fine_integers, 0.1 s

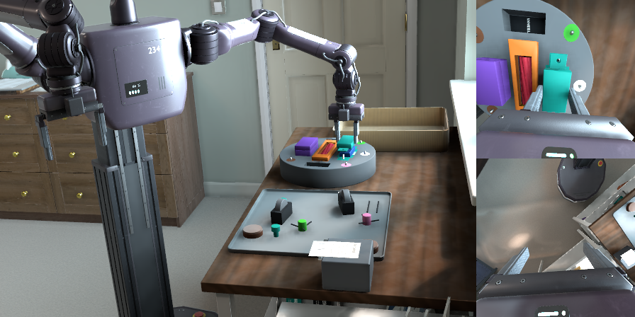R 399 -314 400, 0 0 -100, 0 100 0, 110. L 201 685 120, 0 0 -100, 85 52 0, 49. Base. Camera 1628 -737 778, -78 53 -33, 58 81 -9
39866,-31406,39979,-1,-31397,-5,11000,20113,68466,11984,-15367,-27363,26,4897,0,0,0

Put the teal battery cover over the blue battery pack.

39888,-31404,39969,-1,-31393,-19,11000,20204,68412,11674,-15361,-27363,1,3933,-2,0,-2
